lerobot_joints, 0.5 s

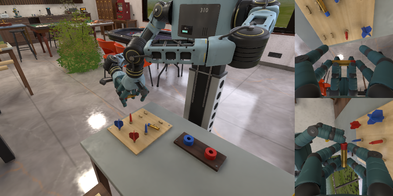R joints 14 33 -24 100 -86 56 -65, 488 -62 145, 24 90 -37, -9 -36 -93, 8, tips 19 -11 131, 19 12 130, -19 12 130, -19 -12 130. L joints 78 15 -86 76 91 -75 -137, 495 -35 146, -8 -30 -95, 96 -27 0, 61, tips 19 39 131, 19 -39 131, -19 -34 131, -19 34 131. Torso joints 746. Base. Camera 828 403 487, -59 -61 -53, -71 70 -2
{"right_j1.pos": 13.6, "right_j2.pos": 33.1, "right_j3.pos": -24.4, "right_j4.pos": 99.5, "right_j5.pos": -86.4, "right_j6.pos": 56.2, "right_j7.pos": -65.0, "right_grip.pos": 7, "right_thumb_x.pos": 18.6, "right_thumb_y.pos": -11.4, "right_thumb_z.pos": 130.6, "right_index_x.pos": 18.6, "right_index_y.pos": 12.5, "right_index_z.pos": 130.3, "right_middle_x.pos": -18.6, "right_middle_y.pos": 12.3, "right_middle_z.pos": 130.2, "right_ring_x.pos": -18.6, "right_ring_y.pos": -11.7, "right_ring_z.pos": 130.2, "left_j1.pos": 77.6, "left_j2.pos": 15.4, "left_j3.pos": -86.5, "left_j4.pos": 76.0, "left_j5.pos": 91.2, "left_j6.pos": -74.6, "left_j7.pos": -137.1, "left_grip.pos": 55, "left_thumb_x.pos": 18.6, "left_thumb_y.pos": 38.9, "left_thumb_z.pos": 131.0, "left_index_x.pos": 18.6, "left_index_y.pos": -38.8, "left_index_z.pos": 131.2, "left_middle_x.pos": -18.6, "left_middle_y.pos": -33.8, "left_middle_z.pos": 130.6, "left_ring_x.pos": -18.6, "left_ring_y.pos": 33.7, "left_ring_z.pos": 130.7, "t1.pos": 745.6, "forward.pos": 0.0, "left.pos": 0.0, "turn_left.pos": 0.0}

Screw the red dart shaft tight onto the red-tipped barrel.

{"right_j1.pos": 12.1, "right_j2.pos": 35.6, "right_j3.pos": -22.4, "right_j4.pos": 101.1, "right_j5.pos": -84.1, "right_j6.pos": 56.9, "right_j7.pos": -57.3, "right_grip.pos": 0, "right_thumb_x.pos": 18.6, "right_thumb_y.pos": 4.9, "right_thumb_z.pos": 123.0, "right_index_x.pos": 18.6, "right_index_y.pos": -11.5, "right_index_z.pos": 117.7, "right_middle_x.pos": -18.6, "right_middle_y.pos": -10.6, "right_middle_z.pos": 117.9, "right_ring_x.pos": -18.6, "right_ring_y.pos": 11.1, "right_ring_z.pos": 118.1, "left_j1.pos": 80.4, "left_j2.pos": 19.0, "left_j3.pos": -87.2, "left_j4.pos": 77.8, "left_j5.pos": 93.0, "left_j6.pos": -76.8, "left_j7.pos": -120.2, "left_grip.pos": 56, "left_thumb_x.pos": 18.6, "left_thumb_y.pos": 39.1, "left_thumb_z.pos": 131.1, "left_index_x.pos": 18.6, "left_index_y.pos": -39.2, "left_index_z.pos": 131.2, "left_middle_x.pos": -18.6, "left_middle_y.pos": -35.5, "left_middle_z.pos": 130.9, "left_ring_x.pos": -18.6, "left_ring_y.pos": 35.3, "left_ring_z.pos": 131.4, "t1.pos": 745.5, "forward.pos": 0.0, "left.pos": 0.1, "turn_left.pos": 0.0}
